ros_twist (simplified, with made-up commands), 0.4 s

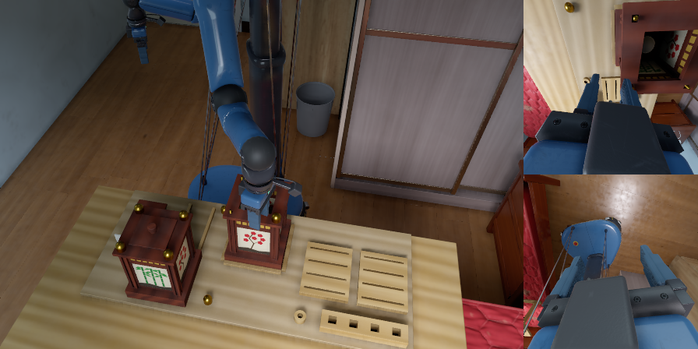R 310 -225 984, 1 0 -100, 0 -100 0, 94. L 56 694 1033, 0 0 -100, -61 -79 0, 38. Base. Camera 202 1395 1940, -15 -67 -72, -98 22 0

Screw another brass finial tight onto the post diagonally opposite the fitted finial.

right_twist: {linear: {x: 0.000, y: 0.000, z: 0.000}, angular: {x: 0.00, y: 0.00, z: 0.00}}
right_gripper: {position: 0.094}
left_twist: {linear: {x: 0.159, y: 0.059, z: -0.031}, angular: {x: -0.01, y: -0.01, z: 1.78}}
left_gripper: {position: 0.038}
cmd_vel: {linear: {x: 0.000, y: 0.000}, angular: {z: 0.000}}
